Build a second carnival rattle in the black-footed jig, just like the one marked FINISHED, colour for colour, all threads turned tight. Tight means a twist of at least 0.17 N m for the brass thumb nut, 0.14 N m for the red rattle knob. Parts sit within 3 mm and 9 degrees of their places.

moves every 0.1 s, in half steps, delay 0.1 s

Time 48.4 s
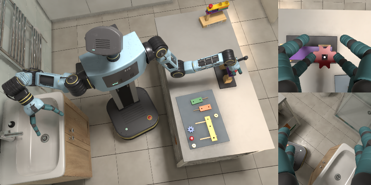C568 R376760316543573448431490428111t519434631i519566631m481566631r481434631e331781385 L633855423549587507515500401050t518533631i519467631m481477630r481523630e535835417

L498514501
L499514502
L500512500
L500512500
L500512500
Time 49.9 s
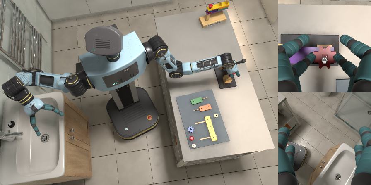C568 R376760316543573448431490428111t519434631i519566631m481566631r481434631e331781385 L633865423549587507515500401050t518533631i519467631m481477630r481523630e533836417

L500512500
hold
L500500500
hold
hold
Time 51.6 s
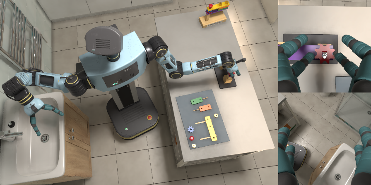C568 R376760316543573448431490428111t519434631i519566631m481566631r481434631e331781385 L631856423549587507514500401055t518536631i519464631m481470631r481530630e533836416

L443420440500552492500r500504500
L431432424499568489500r500502501e465516516
L427442415499574489500m500498501
L424458412496576491500
L426470410494578492500
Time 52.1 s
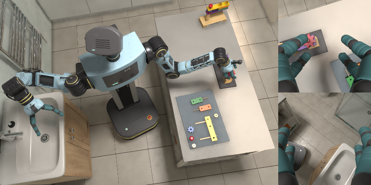C568 R375760316543573448431490429111t519434631i519566631m481566631r481434631e331781385 L617840407554583484471501404055t518535631i519464631m481465631r481535631e525839418

L426482410494578492500
L426490410492578492500
L427502408489578493500
L427514408489578495500
L428524411489578495500
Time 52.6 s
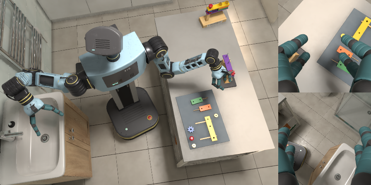C568 R375760316543573448431490428111t519434631i519566631m481566631r481434631e331781385 L600837386540578452422501437055t518535631i519464631m481464631r481535631e518841419

L428534411488578497500
L430546411486576498500
L432558412486574498500
L432566412487572501500
L434574414487572501500
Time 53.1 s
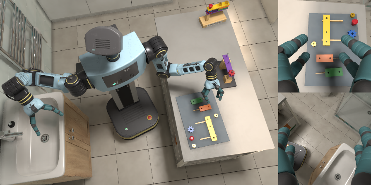C568 R375760316543573448431490428111t519434631i519566631m481566631r481434631e331781385 L584846365507572431400501491055t518535631i519464631m481464631r481535631e515842419

L435580417489570503500
L440586420489566503500
L441590425489562503500
L445594428491560504500
L445598428491558504500
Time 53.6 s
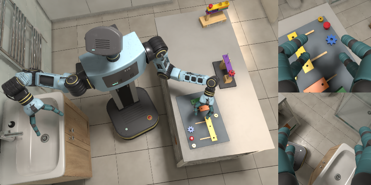C568 R375760316544573448431490428111t519434631i519566631m481566631r481434631e331781385 L569865346469567432409500542055t518535631i519464631m481464631r481535631e519841416

L449594433493554504500
L461578451495536503500
L478554474
L490530491
hold
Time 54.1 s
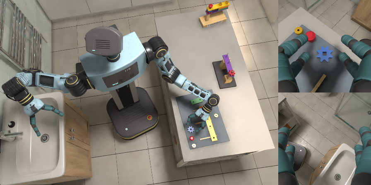C568 R376760315543573448431490428111t519434631i519566631m481566631r481434631e331781385 L560882335448563442426500567055t518535631i519464631m481464631r481535631e525839409

hold
hold
L500500500
L498504499t500499500i500501500m500501500r500499500
L495518497t500496500i500507499m500507499r500493499
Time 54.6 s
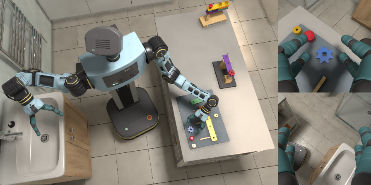C568 R375760316543573448431490428111t519434631i519566631m481566631r481434631e331781385 L559883334448563442425500567054t518535631i519464631m481464631r481535631e525839409

L491536494t500499500i500501500m500501500r500499500
L490548489t500495500i500507499m500508499r500492499
L490552489t500501500i500499500m500499500r500502500
L494540492t500501500r500502500
L495526495
